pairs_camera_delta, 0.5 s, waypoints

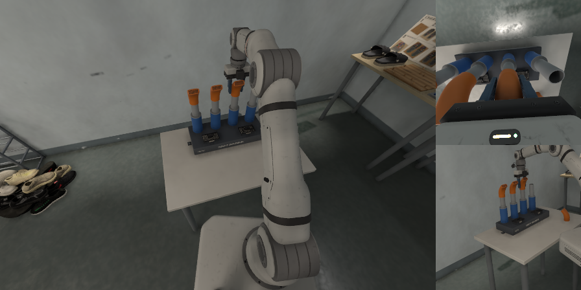R 87 -272 819, 0 63 77, 96 -21 17, 48. Base. Camera 753, 0 -62 -79

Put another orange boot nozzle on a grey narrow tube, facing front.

position x=+1 y=+4 z=+4 grip=+15 | base forward=+0 left=+0 turn_left=+0.0
